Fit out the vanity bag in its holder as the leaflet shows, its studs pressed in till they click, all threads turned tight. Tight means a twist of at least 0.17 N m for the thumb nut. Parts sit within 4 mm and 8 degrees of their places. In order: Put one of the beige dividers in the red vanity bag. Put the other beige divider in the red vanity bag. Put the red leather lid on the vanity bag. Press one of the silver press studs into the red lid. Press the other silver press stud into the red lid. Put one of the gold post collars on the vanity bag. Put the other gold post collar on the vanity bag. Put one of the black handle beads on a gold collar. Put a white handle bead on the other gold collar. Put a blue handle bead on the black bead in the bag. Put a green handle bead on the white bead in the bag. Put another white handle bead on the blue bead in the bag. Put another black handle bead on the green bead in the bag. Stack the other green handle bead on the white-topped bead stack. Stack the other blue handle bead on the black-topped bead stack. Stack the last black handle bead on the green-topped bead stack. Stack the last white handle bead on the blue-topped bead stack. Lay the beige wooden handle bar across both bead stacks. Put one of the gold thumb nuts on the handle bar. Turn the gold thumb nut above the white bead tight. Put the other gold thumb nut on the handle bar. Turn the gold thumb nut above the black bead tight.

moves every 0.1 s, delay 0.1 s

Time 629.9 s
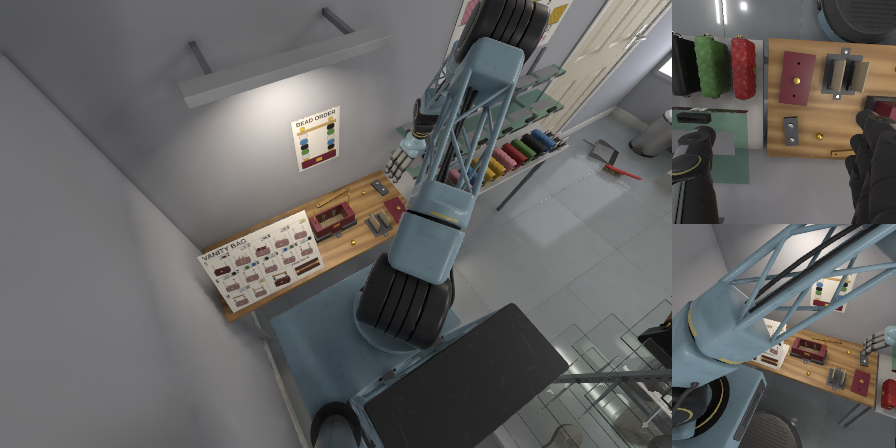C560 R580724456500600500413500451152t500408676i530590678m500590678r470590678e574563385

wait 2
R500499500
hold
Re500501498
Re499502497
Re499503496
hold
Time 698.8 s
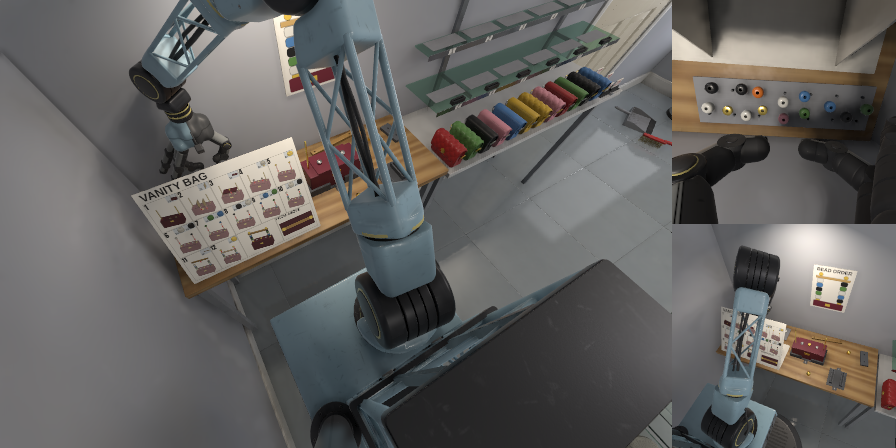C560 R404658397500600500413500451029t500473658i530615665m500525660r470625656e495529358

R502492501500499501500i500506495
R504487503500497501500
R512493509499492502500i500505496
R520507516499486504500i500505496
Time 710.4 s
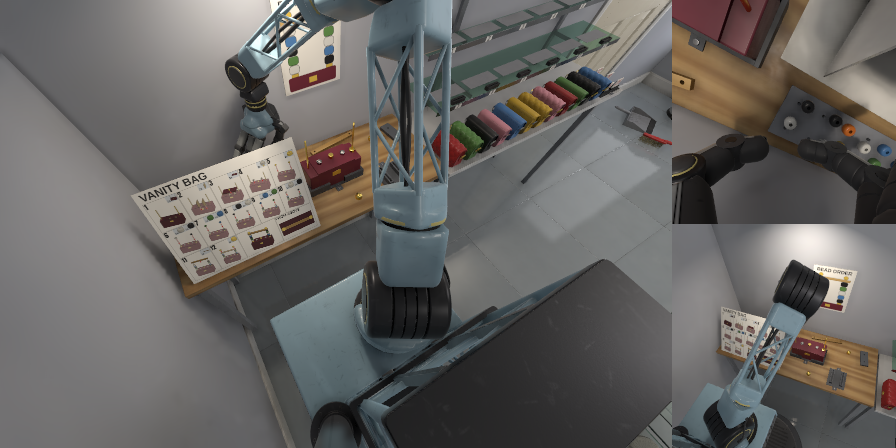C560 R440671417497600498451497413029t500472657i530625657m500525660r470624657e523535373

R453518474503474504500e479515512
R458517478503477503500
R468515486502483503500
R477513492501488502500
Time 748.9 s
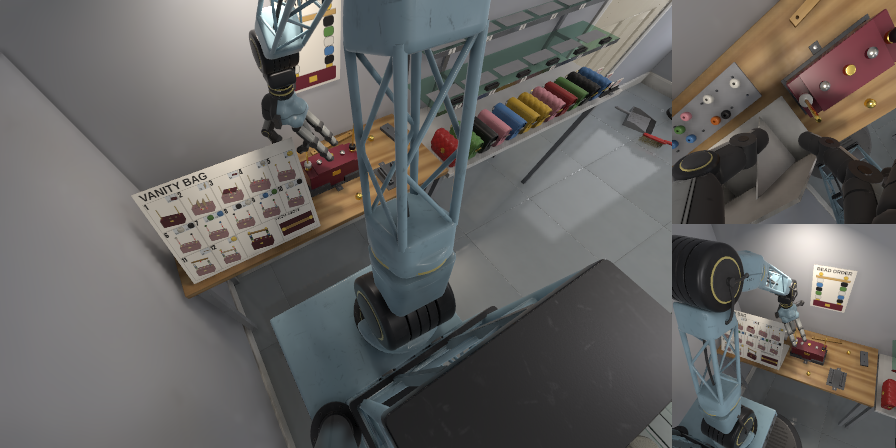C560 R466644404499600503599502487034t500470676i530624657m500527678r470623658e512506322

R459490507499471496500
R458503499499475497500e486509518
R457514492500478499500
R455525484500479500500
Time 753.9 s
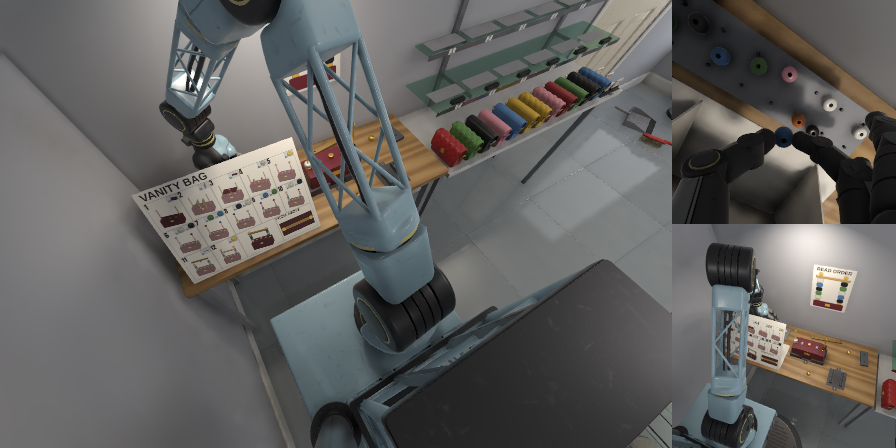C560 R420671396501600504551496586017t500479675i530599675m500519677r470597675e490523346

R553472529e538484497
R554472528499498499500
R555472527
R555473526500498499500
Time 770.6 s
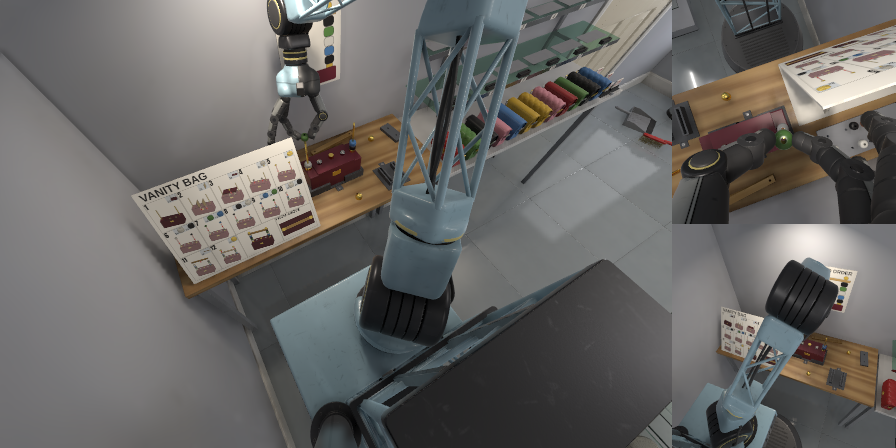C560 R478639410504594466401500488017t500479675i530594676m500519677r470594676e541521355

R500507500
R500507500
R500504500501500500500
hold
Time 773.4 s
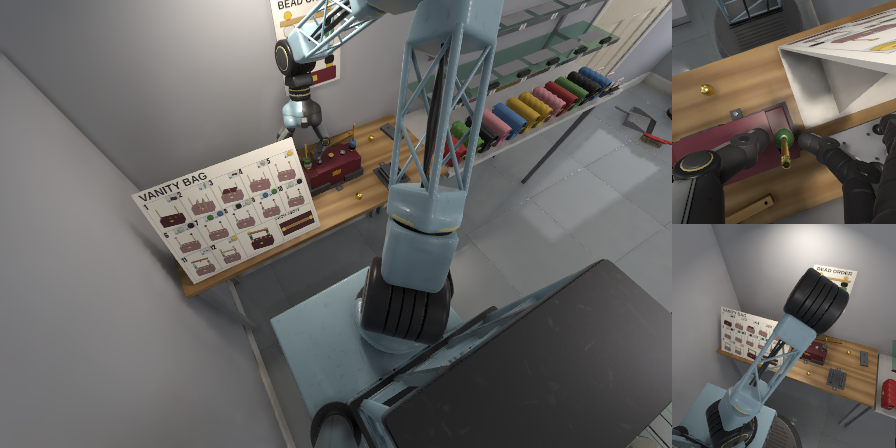C560 R478663410504594466401500488033t500471676i530614665m500527677r470615664e541530367

R500499500i500510493r500509493
R500498500i500507495
R500497500
R500492500i500501499
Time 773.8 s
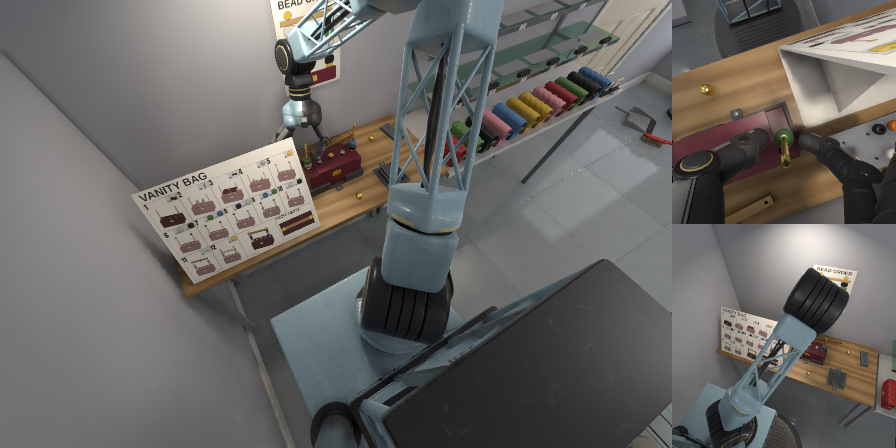C560 R478662410504594466401500488033t500471676i530624657m500527677r470623658e541530367

R499488500r500501499
R499488502501499500500i500502498
R497490506502499501500
R492493511503497502500
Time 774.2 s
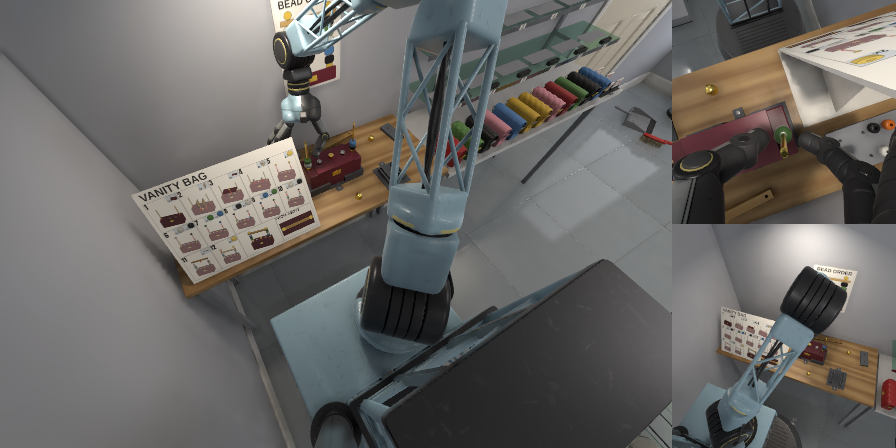C560 R477658411504595468401499488033t500471676i530622659m500527677r470624657e541528364

R486496514504496503500
R475503515507494504500
R464509515510493504500
R454515512512492505500
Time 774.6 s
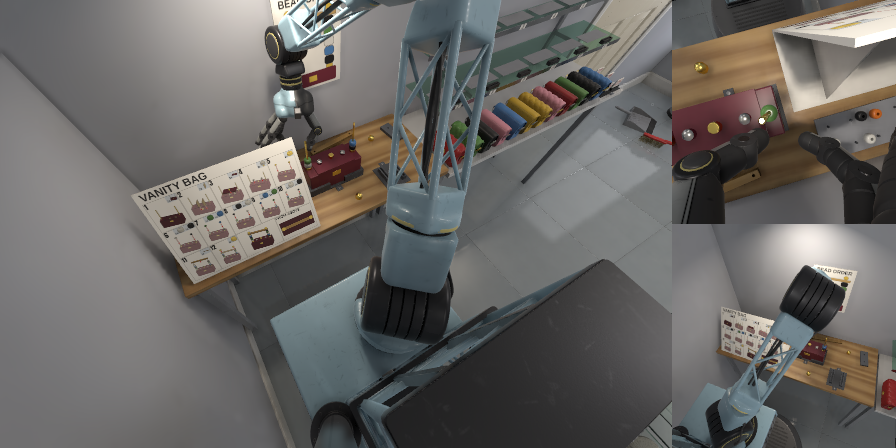C560 R470658417501597475402496481033t500471676i530622659m500527677r470624657e539529365

R448522509513491505500
R450528505512492504500
R454533501510493504500
R463536498508494503500e476514513
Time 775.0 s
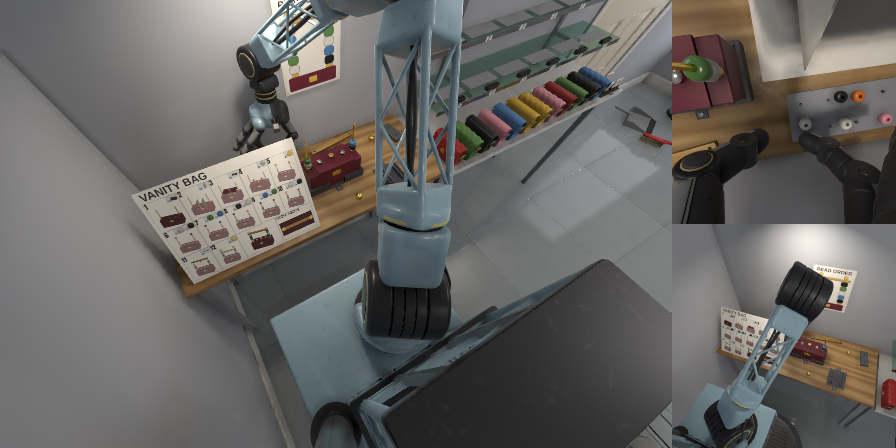C560 R447669421498600492406495468033t500471676i530622659m500527677r470624657e526534371

R472536497507496502500e478514512
R483531497505498502500
R492523498
R499512500
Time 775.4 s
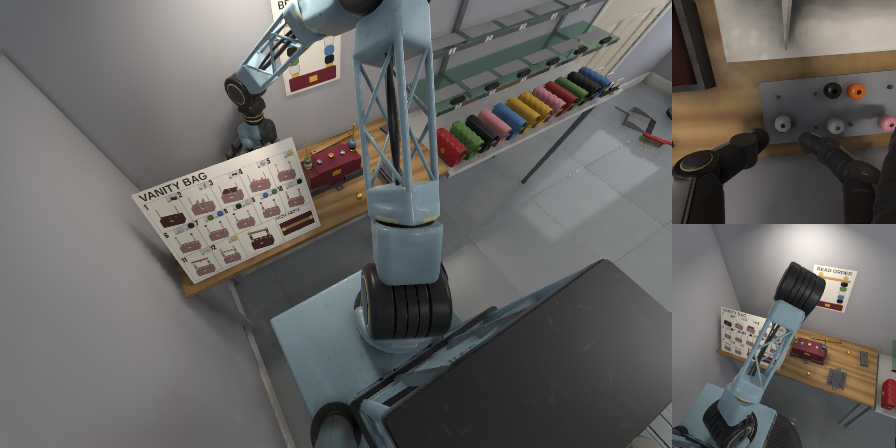C560 R439682420496600498407495464033t500471676i530622659m500527677r470624657e518539376

hold
hold
hold
R500509500500499500500
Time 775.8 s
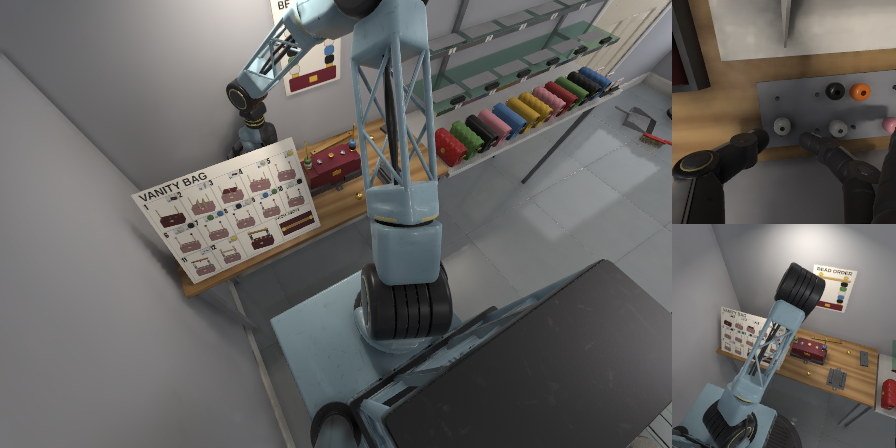C560 R439683420495600498407495464033t500471676i530622659m500527677r470624657e518540376

R500517500500499499500
R500520499
R500515499
R501508499
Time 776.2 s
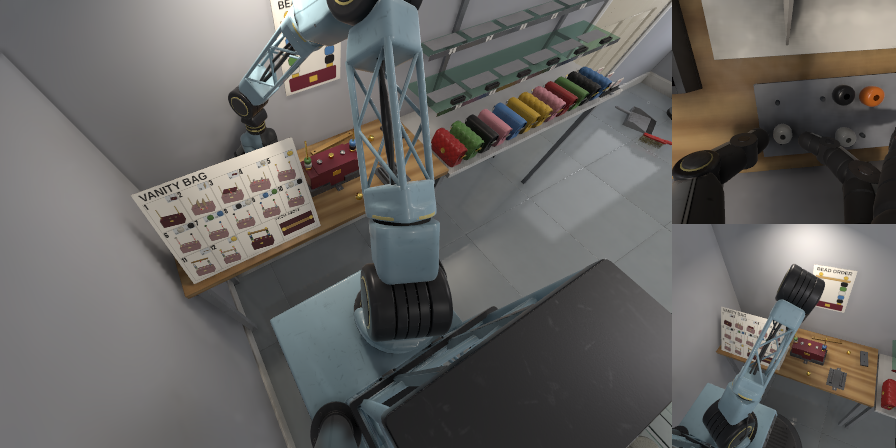C560 R439690420496600498407496463033t500471676i530622659m500527677r470624657e516543379

hold
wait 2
Rt500503500i500502498m500498500
Rt500504500m500496500
R500500500t500504500
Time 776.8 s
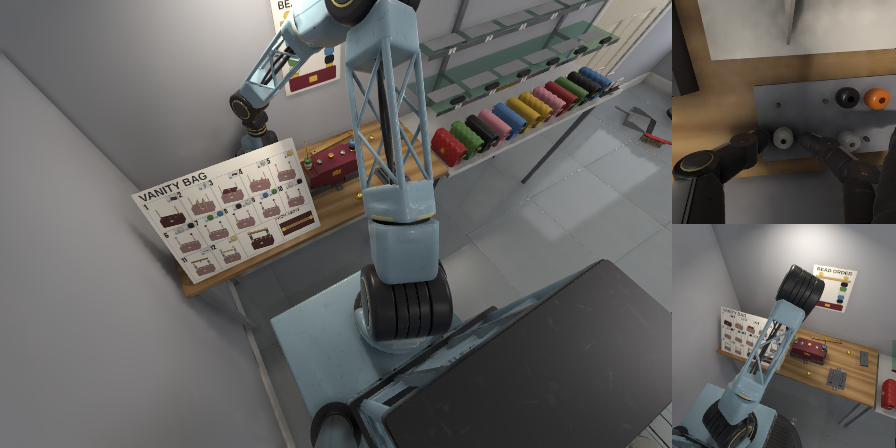C560 R439691420496600498407496463030t500472676i530622660m500526677r470624657e515543379

Rt500504500m500496500
Rt500504500m500496500
Rt500504500
Rt500504500m500496500
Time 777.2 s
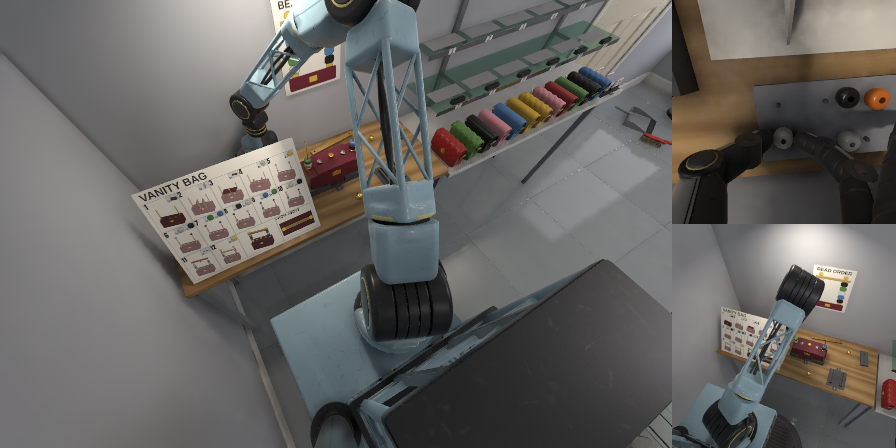C560 R439691420496600498407496463021t500477676i530622660m500521677r470624657e515543379

Rt500504500
Rt500502499m500497499
Rt500507497i500499500m500489496r500494505
Rt500512495i500496503m500481492r500493506
Rt500513495i500493506m500480492r500492506
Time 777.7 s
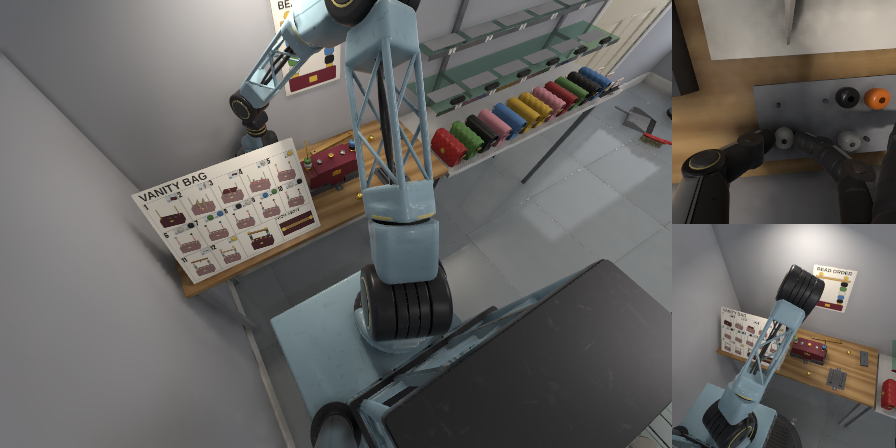C560 R439691420496600498407496463018t500479675i530619662m500520677r470622659e515543379

R500496500i500494505m500480492r500492506
R500489500i500495503r500492506
R501484501i500496503r500492505
R503484501i500498501r500492505
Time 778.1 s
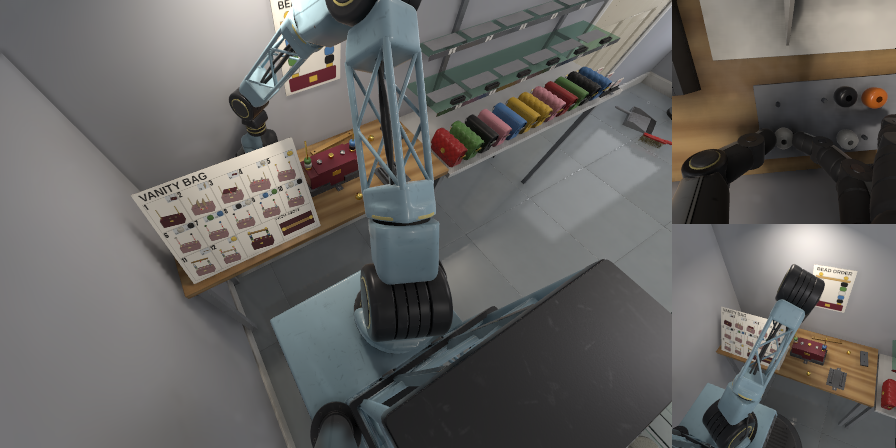C560 R439688420496600498407496463017t500479675i530609670m500519677r470613666e516541378

R510480504i500501499r500492505
R519473507499499500500r500492505
R530465513i500497502r500492505
R540461517498500500500i500495503r500491504
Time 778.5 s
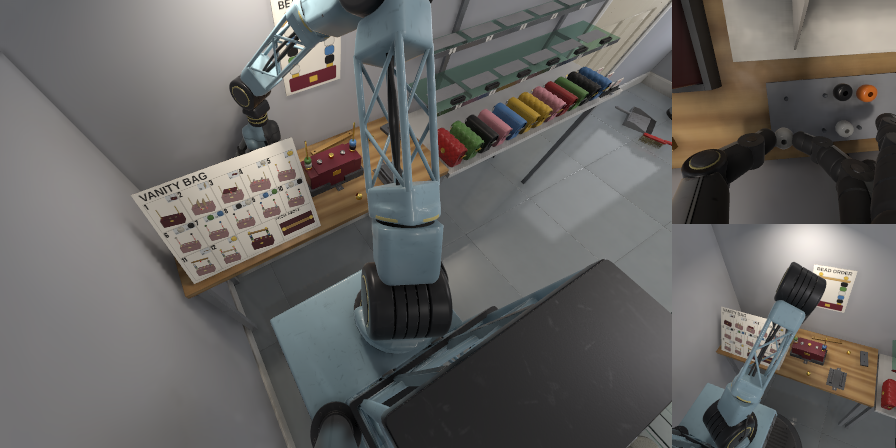C560 R445678422496600498408496462017t500479675i530608670m500519677r470603672e524536373

R546460517e539483484
R550461514499501500500
R552462510499501500500
R553462507499501500500i500498501r500499501
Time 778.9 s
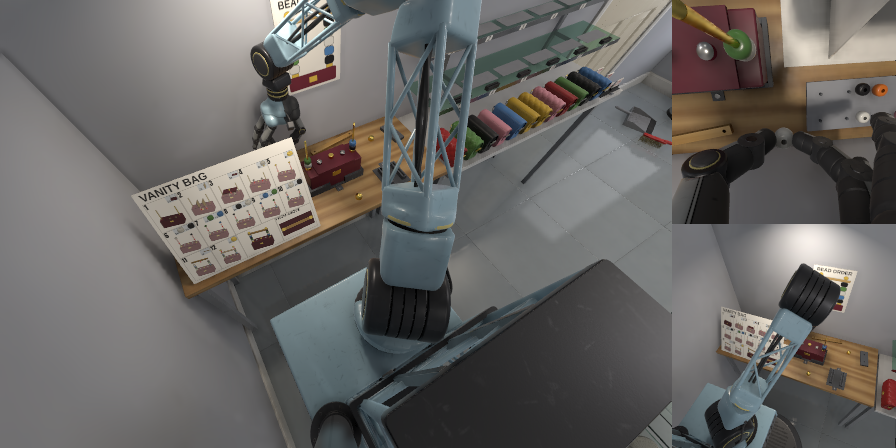C560 R461664428496600497407495463017t500479675i530603673m500519677r470595676e536530367

R553463506500501500500
R554464505
R554465503500501500500i500498501
R555466502
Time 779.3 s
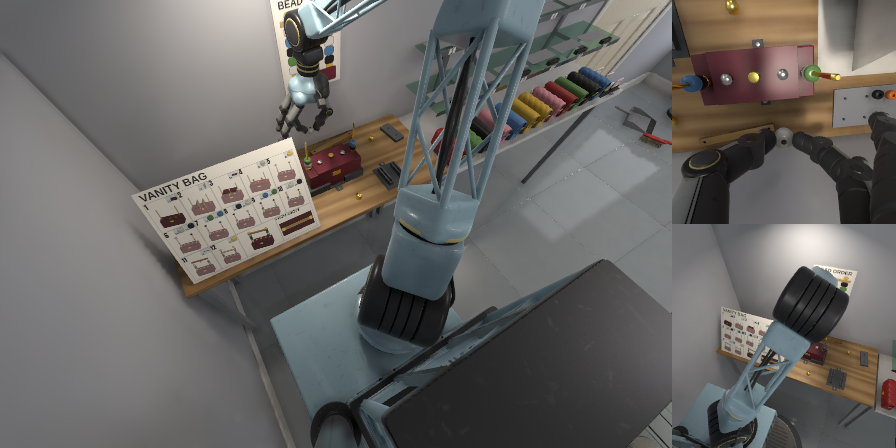C560 R486646431495600497407494464017t500479675i530602674m500519677r470595676e551519350

R554469500500500499500e520486469
R551475498
R543484497500499499500
R531494498
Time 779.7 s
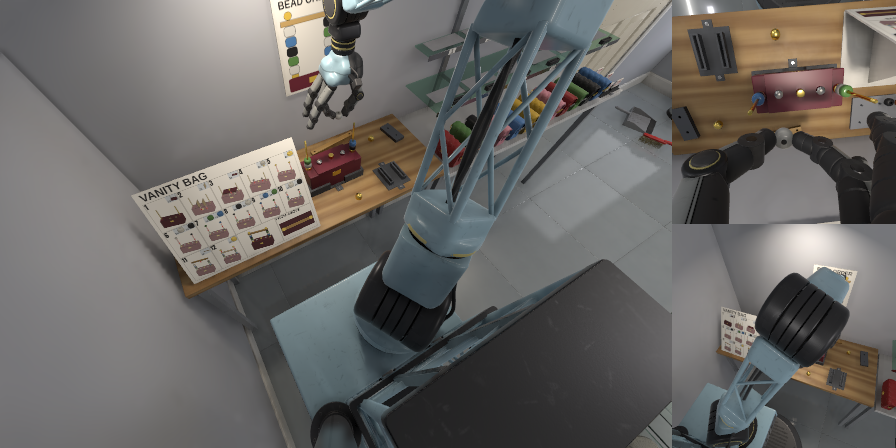C560 R509635430495600498407495464017t500479675i530600674m500519677r470594677e558514338

R518503499
R509511500
R504511500
R501506500
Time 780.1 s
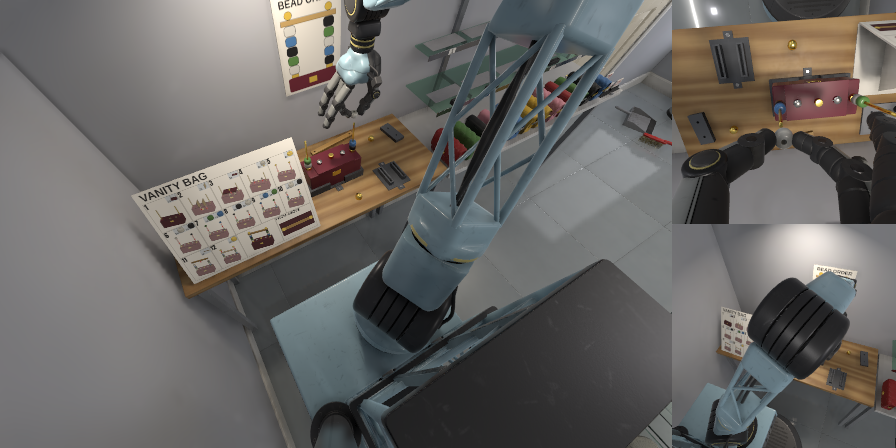C560 R516636430496600498407495463017t500479675i530600674m500519677r470594677e560514337

hold
hold
R500505500501500500500
R500509500
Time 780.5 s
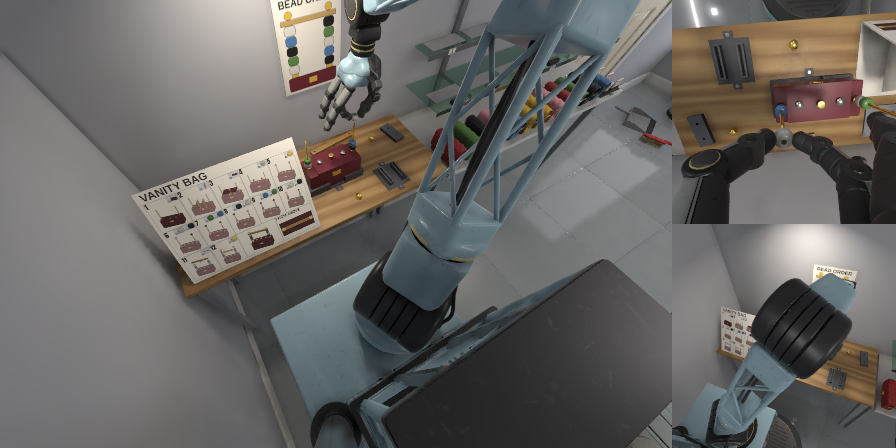C560 R516637430496600498407495463017t500479675i530600674m500519677r470594677e560514338

R500509500
R500507500
R499506500
R499506500
